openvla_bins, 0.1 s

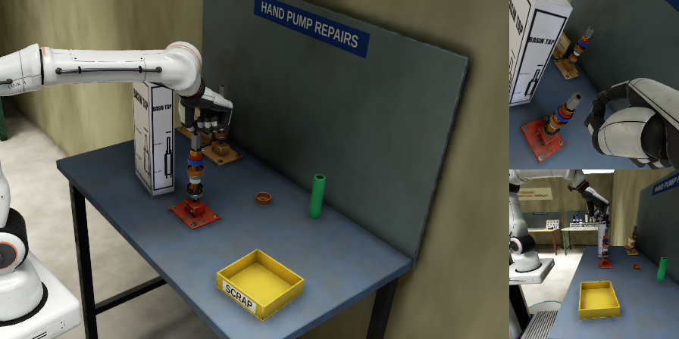R -146 -64 1464, -8 86 50, 40 -43 81, 0, tips 46 111 134, 40 155 173, 8 57 91, -14 53 84, -31 54 77. Camera 981, 7 -86 -50

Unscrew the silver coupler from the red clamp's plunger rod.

126 120 140 127 140 134 0 128 128 128 128 128 128 128 128 128 128 128 128 128 128 128
